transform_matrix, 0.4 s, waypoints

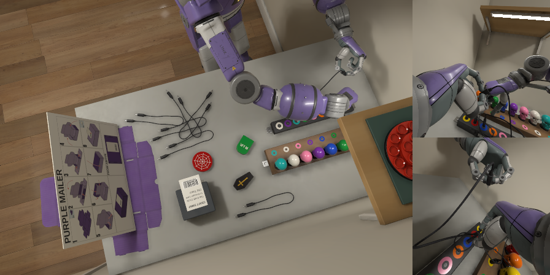R 544 103 95, 10 9 -99, -5 100 8, 14, tips 16 26 124, 15 67 125, 6 44 77, -10 40 66. L 483 151 178, 53 -69 -49, -84 -34 -42, 0, tips 20 -35 107, 24 -54 108, 7 -45 63, -10 -43 56. Base. Camera 560 -536 1181, -18 14 -97, 59 81 1
right matrix: -0.994 -0.053 0.099 0.544 -0.045 0.995 0.087 0.103 -0.104 0.082 -0.991 0.095; gripper: 0.014; thumb: 0.016 0.026 0.124; index: 0.015 0.067 0.125; middle: 0.006 0.044 0.077; ring: -0.010 0.040 0.066
left matrix: -0.129 -0.841 0.525 0.483 -0.637 -0.336 -0.694 0.151 0.760 -0.424 -0.492 0.178; gripper: 0.000; thumb: 0.020 -0.035 0.107; index: 0.024 -0.054 0.108; middle: 0.007 -0.045 0.063; ring: -0.010 -0.043 0.056
base: 0.000 0.000 0.000

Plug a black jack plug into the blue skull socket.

right matrix: -0.966 -0.219 0.134 0.547 -0.181 0.951 0.252 0.091 -0.183 0.219 -0.958 0.191; gripper: 0.013; thumb: 0.015 0.027 0.124; middle: 0.006 0.043 0.074; ring: -0.010 0.040 0.065
left matrix: -0.139 -0.842 0.521 0.510 -0.554 -0.370 -0.746 0.138 0.821 -0.392 -0.415 0.191; thumb: 0.021 -0.045 0.102; index: 0.021 -0.045 0.102
